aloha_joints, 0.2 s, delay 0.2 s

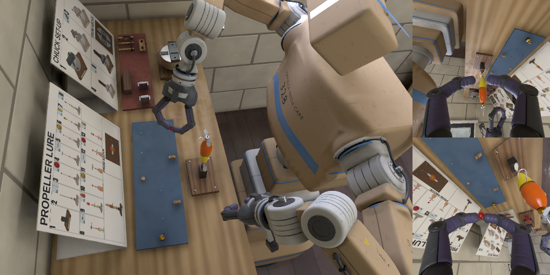R joints 117 8 -88 85 -71 11 30, 456 11 231, 28 38 -88, -82 58 -1, 6, tips 0 -12 130, 0 11 131. L joints 124 67 -89 131 -72 33 1, 317 240 216, 11 -49 -87, 97 24 -1, 19, tips 0 18 130, 0 -17 131. Torso joints 445. Base. Camera 507 487 944, -17 -52 -84, -98 20 8
[2.158, 1.171, -1.554, 2.280, -1.250, 0.575, 0.025, 0.15, 0.000, 0.018, 0.130, 0.000, -0.017, 0.131, 2.044, 0.139, -1.538, 1.492, -1.240, 0.195, 0.520, 0.05, 0.000, -0.012, 0.130, 0.000, 0.011, 0.131, 0.445, 0.000, 0.000, 0.000]

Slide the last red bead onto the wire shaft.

[2.158, 1.169, -1.554, 2.279, -1.250, 0.574, 0.026, 0.15, 0.000, 0.018, 0.130, 0.000, -0.018, 0.131, 2.232, 0.063, -1.509, 1.625, -1.224, 0.304, 0.794, 0.00, 0.000, -0.010, 0.128, 0.000, 0.006, 0.127, 0.445, 0.000, 0.000, 0.000]
